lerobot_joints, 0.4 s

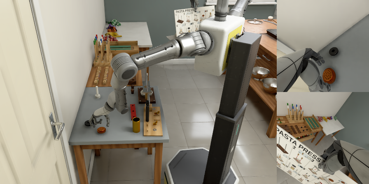R joints 25 111 -15 102 98 -77 39, 501 -624 562, -21 10 -97, 88 -41 -23, 0, tips 17 44 133, 26 56 136, 6 56 135, -11 46 60. L joints 52 76 -117 98 4 -44 143, 511 536 56, 0 0 -100, -77 -64 0, 68, tips 12 -9 134, 26 -93 135, 7 -93 135, -11 -43 71. Torso joints 854. Base. Camera -417 1334 1007, 53 -68 -51, -79 -61 0
{"right_j1.pos": 24.7, "right_j2.pos": 111.3, "right_j3.pos": -14.6, "right_j4.pos": 101.5, "right_j5.pos": 98.0, "right_j6.pos": -76.8, "right_j7.pos": 39.0, "right_grip.pos": 0, "right_thumb_x.pos": 17.5, "right_thumb_y.pos": 43.8, "right_thumb_z.pos": 133.4, "right_index_x.pos": 25.6, "right_index_y.pos": 55.9, "right_index_z.pos": 135.7, "right_middle_x.pos": 6.5, "right_middle_y.pos": 56.0, "right_middle_z.pos": 135.0, "right_ring_x.pos": -10.8, "right_ring_y.pos": 46.2, "right_ring_z.pos": 60.3, "left_j1.pos": 52.3, "left_j2.pos": 76.0, "left_j3.pos": -116.8, "left_j4.pos": 98.3, "left_j5.pos": 3.9, "left_j6.pos": -44.0, "left_j7.pos": 142.6, "left_grip.pos": 66, "left_thumb_x.pos": 11.7, "left_thumb_y.pos": -8.6, "left_thumb_z.pos": 133.9, "left_index_x.pos": 25.8, "left_index_y.pos": -93.4, "left_index_z.pos": 135.4, "left_middle_x.pos": 7.1, "left_middle_y.pos": -93.0, "left_middle_z.pos": 135.3, "left_ring_x.pos": -10.6, "left_ring_y.pos": -43.4, "left_ring_z.pos": 71.4, "t1.pos": 854.1, "forward.pos": 0.0, "left.pos": 0.0, "turn_left.pos": 0.0}

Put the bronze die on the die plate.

{"right_j1.pos": 24.7, "right_j2.pos": 111.3, "right_j3.pos": -14.5, "right_j4.pos": 101.5, "right_j5.pos": 98.0, "right_j6.pos": -77.0, "right_j7.pos": 39.0, "right_grip.pos": 0, "right_thumb_x.pos": 16.5, "right_thumb_y.pos": 90.9, "right_thumb_z.pos": 102.4, "right_index_x.pos": 16.8, "right_index_y.pos": 23.9, "right_index_z.pos": 115.7, "right_middle_x.pos": 4.5, "right_middle_y.pos": 32.6, "right_middle_z.pos": 119.4, "right_ring_x.pos": -10.7, "right_ring_y.pos": 46.2, "right_ring_z.pos": 60.2, "left_j1.pos": 48.7, "left_j2.pos": 72.4, "left_j3.pos": -115.1, "left_j4.pos": 93.0, "left_j5.pos": 2.3, "left_j6.pos": -42.8, "left_j7.pos": 144.4, "left_grip.pos": 66, "left_thumb_x.pos": 11.6, "left_thumb_y.pos": -8.8, "left_thumb_z.pos": 133.9, "left_index_x.pos": 25.7, "left_index_y.pos": -94.0, "left_index_z.pos": 135.4, "left_middle_x.pos": 7.1, "left_middle_y.pos": -93.1, "left_middle_z.pos": 135.3, "left_ring_x.pos": -10.6, "left_ring_y.pos": -43.3, "left_ring_z.pos": 71.7, "t1.pos": 854.2, "forward.pos": 0.0, "left.pos": 0.0, "turn_left.pos": 0.0}
